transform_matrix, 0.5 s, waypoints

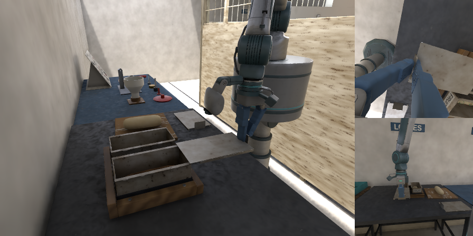R 455 274 108, 3 0 -100, 98 -18 3, 2. Base. Camera 909 666 414, -46 -80 -39, -86 51 -2
matrix: 0.184 0.983 0.026 0.455 0.983 -0.184 0.001 0.274 0.005 0.025 -1.000 0.108; gripper: 0.002
base: 0.000 0.000 0.000

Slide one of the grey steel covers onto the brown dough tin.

matrix: 0.184 0.982 0.030 0.574 0.983 -0.185 0.000 0.252 0.006 0.030 -1.000 0.106; gripper: 0.000
